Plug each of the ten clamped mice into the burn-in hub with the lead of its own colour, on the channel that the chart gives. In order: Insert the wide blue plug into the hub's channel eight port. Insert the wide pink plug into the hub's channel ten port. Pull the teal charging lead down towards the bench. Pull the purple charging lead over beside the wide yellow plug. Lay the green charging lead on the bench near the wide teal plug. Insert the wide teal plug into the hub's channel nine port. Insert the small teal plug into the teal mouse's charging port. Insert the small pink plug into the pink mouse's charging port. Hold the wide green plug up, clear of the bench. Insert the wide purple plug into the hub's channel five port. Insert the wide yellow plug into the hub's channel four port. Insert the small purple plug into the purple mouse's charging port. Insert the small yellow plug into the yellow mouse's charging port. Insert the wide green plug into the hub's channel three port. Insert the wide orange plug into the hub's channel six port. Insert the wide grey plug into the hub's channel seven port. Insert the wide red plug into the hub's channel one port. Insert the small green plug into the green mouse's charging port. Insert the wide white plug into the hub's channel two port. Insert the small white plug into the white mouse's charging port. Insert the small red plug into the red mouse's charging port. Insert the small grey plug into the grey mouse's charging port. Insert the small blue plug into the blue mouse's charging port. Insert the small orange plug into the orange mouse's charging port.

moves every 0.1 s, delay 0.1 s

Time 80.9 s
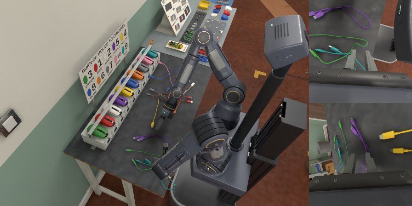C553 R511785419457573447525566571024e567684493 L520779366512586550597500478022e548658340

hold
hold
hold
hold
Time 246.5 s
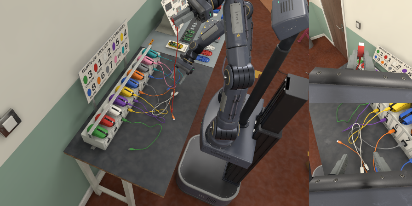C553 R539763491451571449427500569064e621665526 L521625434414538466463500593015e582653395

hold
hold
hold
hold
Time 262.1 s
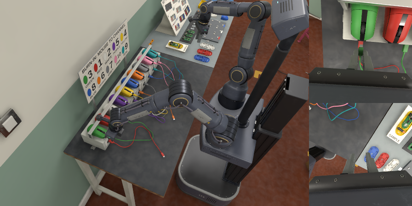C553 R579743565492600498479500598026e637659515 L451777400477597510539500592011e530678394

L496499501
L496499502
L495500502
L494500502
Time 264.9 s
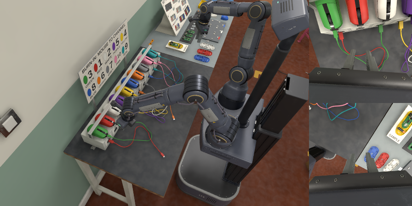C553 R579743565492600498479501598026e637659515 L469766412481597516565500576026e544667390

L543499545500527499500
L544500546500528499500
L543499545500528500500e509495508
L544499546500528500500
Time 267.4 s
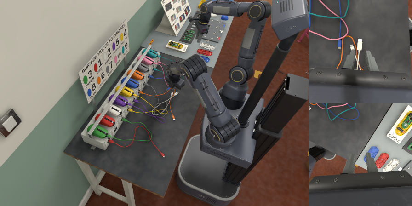C553 R579743566492600498479501598026e637659515 L542785492515597517575500434026e547674427

hold
L499499498
hold
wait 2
L506502505499501500494
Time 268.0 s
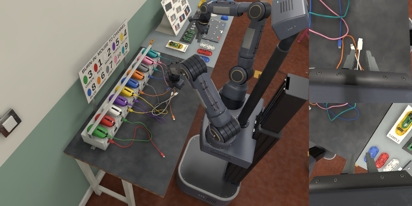C553 R579743566492600498479501598026e637659515 L541785492515597517575500434026e547674427

L511507512498501501500
L514513516497501502500
L513517515497501503500
L510519511
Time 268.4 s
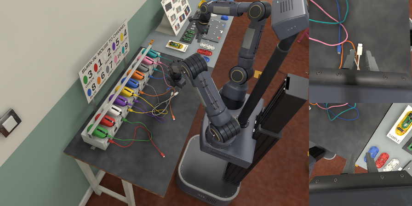C553 R579743566492600498479501598026e637659515 L545788496514598514574499433024e549676432

L507519506
R500499498 L504519502
L502516500
L497510496
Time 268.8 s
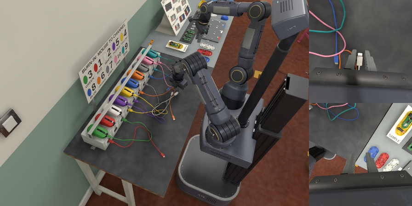C553 R579743566492600498479501598026e637659515 L548796500512598512574499433020e550681440

L493503491
L491500488
L489499487
L490499488
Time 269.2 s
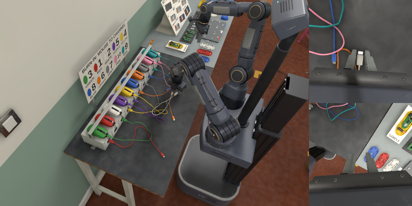C553 R579743565492600498479501598026e637659515 L546799497512598513574499433020e548682439

L492499489
L496500493
hold
hold
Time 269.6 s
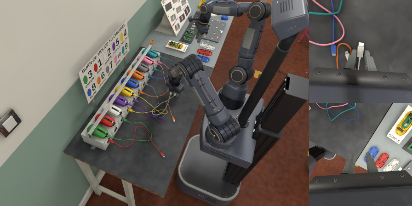C553 R579743565492600498479501598026e637659515 L542799493512598513574499433020e546681436

L500499499500500500480
hold
hold
hold
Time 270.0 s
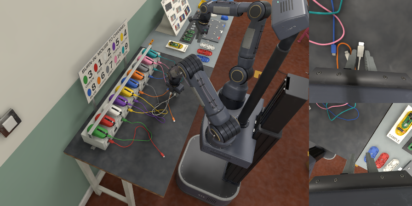C553 R579743566492600498479501598026e637659515 L542799493512598513574499433016e545682436

hold
hold
hold
hold
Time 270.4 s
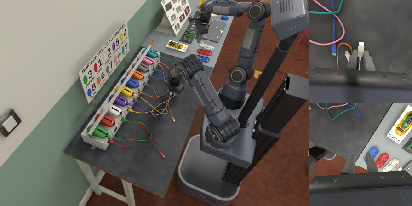C553 R579743566492600498479501598026e637659515 L542799493512598513574499433015e546682436

L498488497
L497474495501498500500
L495456493503488499500
L496445492504477497500
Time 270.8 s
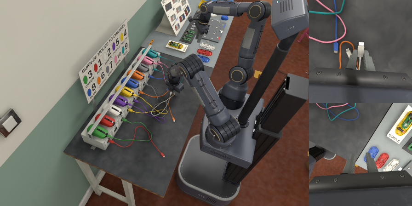C553 R578743566492600498479501598026e637659515 L541794493512598513575500433015e546679433

L495437492506469496500e524464459
L495435492508465496500e531466457
L495434492509463497500
L496436491509464498500
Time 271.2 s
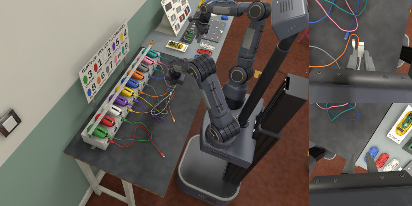C553 R579743565492600498479501598026e637659515 L539770490508596526595500468015e556665417

L495435491509464500500
L494437490509466501500
L492437489510468502500
L491441487511471503500
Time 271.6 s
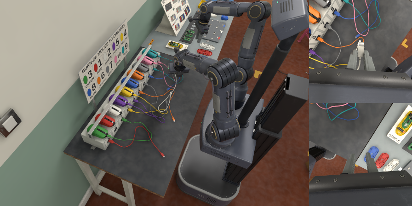C553 R579743565492600498479501598026e637660515 L537744487493592539598501517015e571656399

L490443486511473504500
L490445485510475505500
L489445485510476507500
L489447485510478508500
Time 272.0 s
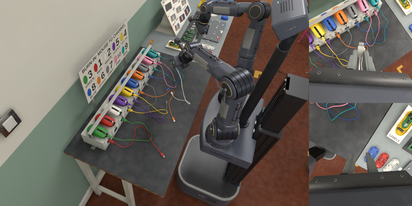C553 R578743565492600498479501598026e637660515 L533721481471584545585500553015e579654384

L488447485509478508500
L488447484508479508500
L489447484507479509500
L489447484507478510500
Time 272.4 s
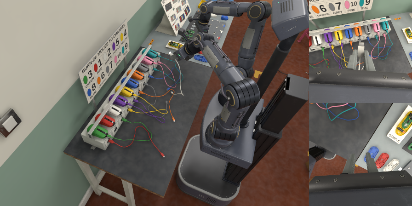C553 R578743565492600498479501598026e637660515 L528699475449574543564500577015e581655375

L489446484507478511500
L489448485506478511500
L489448485504479512500e511495517
L490452486503480511500e513495521
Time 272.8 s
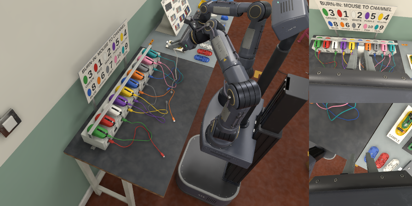C553 R578743565492600498479501598026e637660515 L523677469427562530538499592015e582655375

L492460488502484509500
L494472491502488507500
L497485494
L500494497500498502500
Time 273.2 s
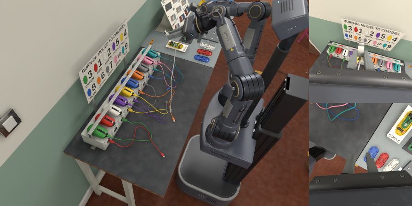C553 R579743566492600498479501598026e636659515 L520661464415551514516500599015e586653383

hold
hold
hold
hold
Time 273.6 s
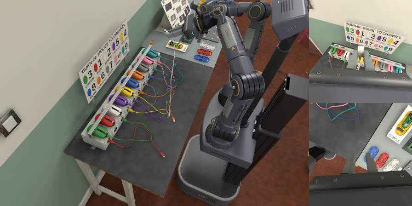C553 R579743565492600498479501598026e636659515 L520659464414549512514500599015e587653383

L500500498
L501501498
hold
hold
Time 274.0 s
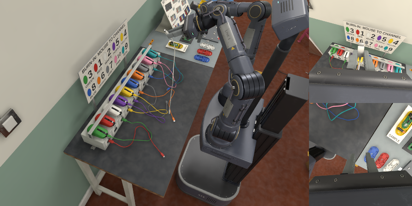C553 R579743565492600498479501598026e636659515 L520660464414550512514500599015e586653383

hold
hold
hold
hold
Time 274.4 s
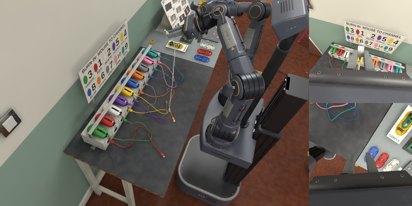C553 R579743565492600498479501598026e636659515 L520660464414550513514500599015e586653383

hold
hold
hold
hold
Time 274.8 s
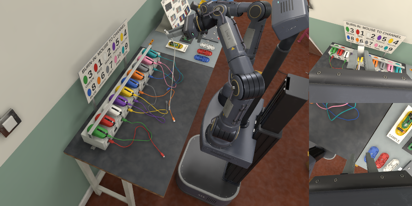C553 R579743565492600498479501598026e636659515 L520660464414550513514500599015e586653383

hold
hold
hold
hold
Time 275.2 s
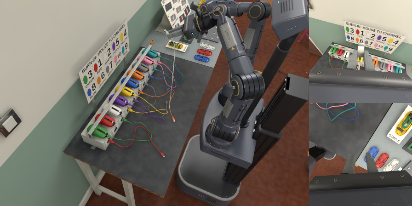C553 R579743565492600498479501598026e636659515 L520660464414550513514500599015e586653383

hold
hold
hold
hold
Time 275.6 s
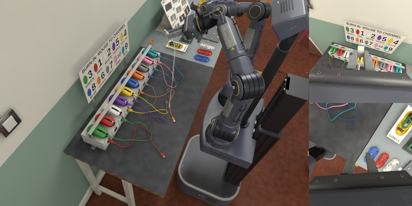C553 R579743565492600498479501598026e636659515 L520660464414550513514500599015e586653383

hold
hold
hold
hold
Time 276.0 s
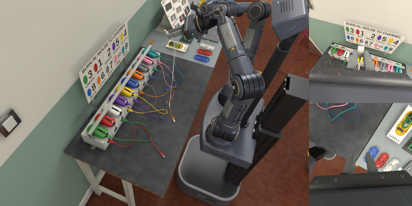C553 R579743565492600498479501598026e636659515 L520660464414550513514500599015e586653383

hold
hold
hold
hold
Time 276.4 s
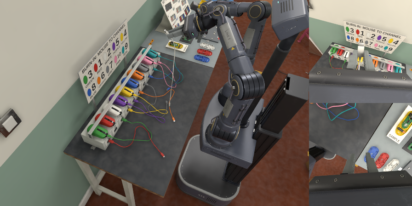C553 R579743565492600498479501598026e636659515 L520660464414550513514500599015e586653383

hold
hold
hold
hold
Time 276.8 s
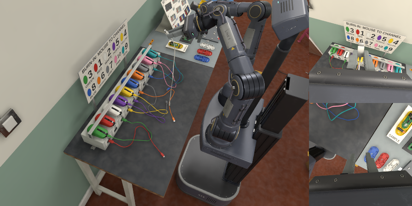C553 R579743565492600498479501598026e636659515 L520660464414550513514500599015e586653383

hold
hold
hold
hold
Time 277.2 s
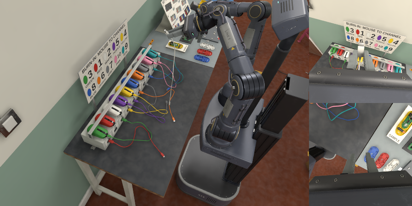C553 R579743565492600498479501598026e636659515 L520660464414550513514500599015e586653383

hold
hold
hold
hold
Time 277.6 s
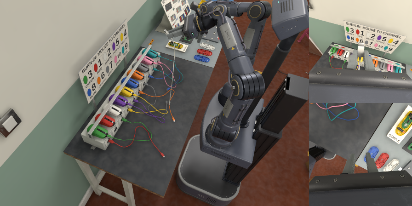C553 R579743565492600498479501598026e636659515 L520660464414550513514500599015e586653383

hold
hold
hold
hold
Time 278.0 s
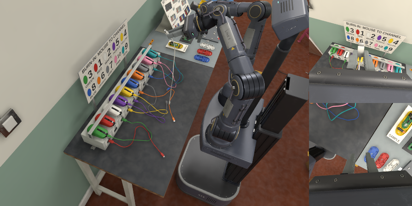C553 R579743565492600498479501598026e636659515 L520660464414550513514500599015e586653383

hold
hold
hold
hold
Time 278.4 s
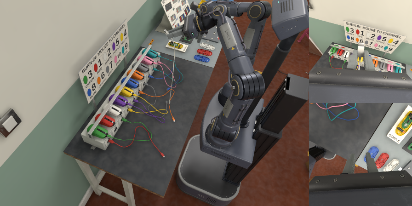C553 R579743565492600498479501598026e636659515 L520660464414550513514500599015e586653383

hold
L508502498500495499500
L516504498500491498500
L521506499500488498500
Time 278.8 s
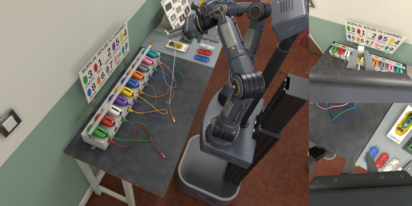C553 R578743565492600498479500598026e636659515 L521661464414550509510500599015e587653384

L521506498500488498500
L521507498500488498500
L521507498500488498500
L521507498500488498500
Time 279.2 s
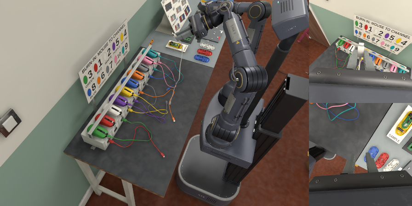C553 R579743565492600498479501598026e636659515 L530663464415553495494500600015e591653391

L521507498500487498500
L521507498500487498500
L521507498501488498500
L520509497501488497500
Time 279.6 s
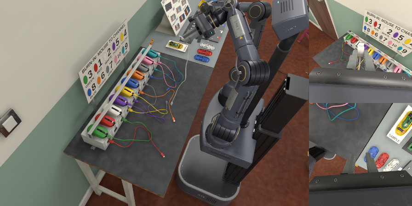C553 R579743566492600498479501598026e636659515 L538667464419555480476500597015e596653399

L518511496501488497500
L510517494501490497500
L502522491501492497500
L492526484502491495500
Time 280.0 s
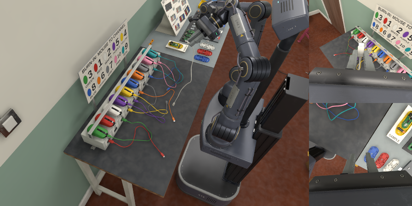C553 R579743566492600498479501598026e636659515 L544672463425558469462500592015e598654405

L486527479504489493500
L481529474505486491500
L479532471506483490500
L475536467508481489500
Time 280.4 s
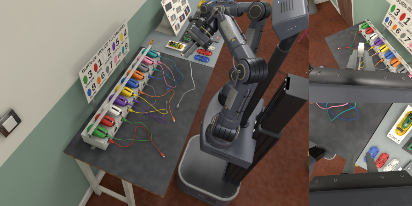C553 R579743565492600498479501598026e637659515 L538684454438567460446500584015e595654402

L472540463509480489500
L470543461511483488500
L470544464512490488500
L469547467513500488500
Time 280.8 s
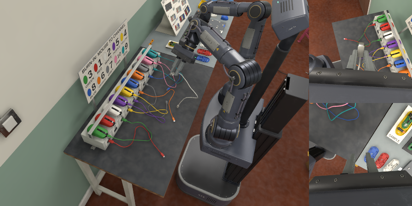C553 R578743566492600498479501598026e637659515 L526701440460581457427500568015e587653397

L469549469513509487500
L469550471512515487500
L469549473511518487500
L468549476509523489500
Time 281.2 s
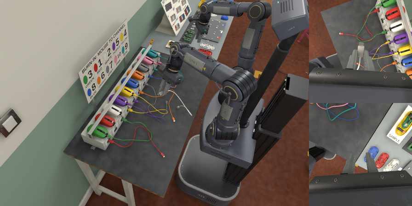C553 R578743565492600498479501598026e637659515 L514721428472593476436501577015e580654383

L466549478506529491500
L465549480503536494500
L465549483502539497500
L464549485501539498500
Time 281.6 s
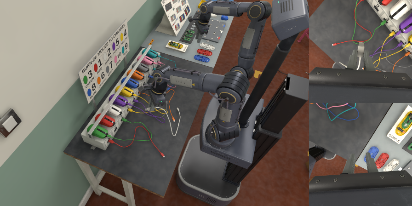C553 R578743565492600498479500598026e637659515 L500742419478597493473500596015e574655382

L462550487500536499500
L459550490500530499500
L460549494500522500500
L460548497500517501500
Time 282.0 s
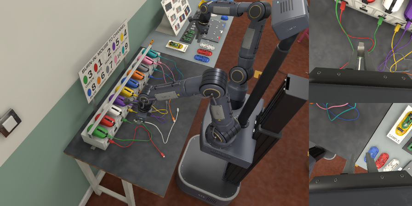C553 R578743565492600498479500598026e637659515 L484762414480598504518500598015e559659390

L462546500500514501500
L468539502500511501500
L474532504500508501500
L479527506500505500500
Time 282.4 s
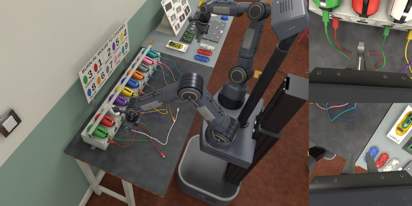C553 R578743565492600498479500598026e637659515 L470780414481598507535500594015e540670395

L482523506500504500500
L485520505
L487517504500503501500
L493509502
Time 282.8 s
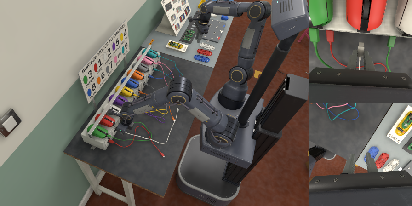C553 R578743565492600498479500598026e637659515 L462790416481598508539500592015e530678397

hold
L500499500
hold
hold
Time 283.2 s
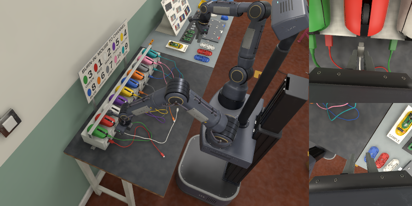C553 R579743565492600498479500598026e637659515 L461791416481598508541501591015e528680398

hold
L497499501500499499500
L494499503
L494499503500499499500
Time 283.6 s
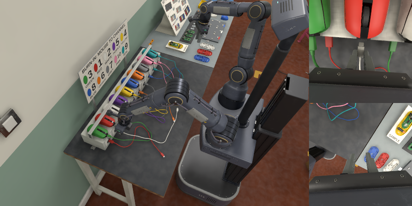C553 R579743565492600498479500598026e637659515 L460791417481598508540500592015e528681398

L495499503
L495499502
L495499502
L495500502
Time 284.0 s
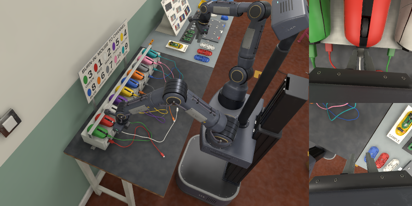C553 R578743565492600498479500598026e637659515 L458791418482598508540500592015e527683399

L494500502
L493500503
L492500503
L491500503
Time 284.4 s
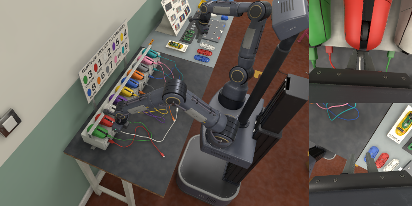C553 R579743565492600498479500598026e637659515 L457791418483598507540500592015e526684400

L492500503
hold
hold
L498500501
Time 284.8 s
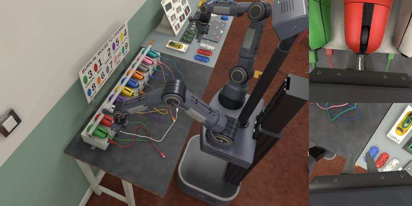C553 R579743565492600498479500598026e636659515 L456791418484598507540500592015e525685400

L502500499
hold
hold
hold
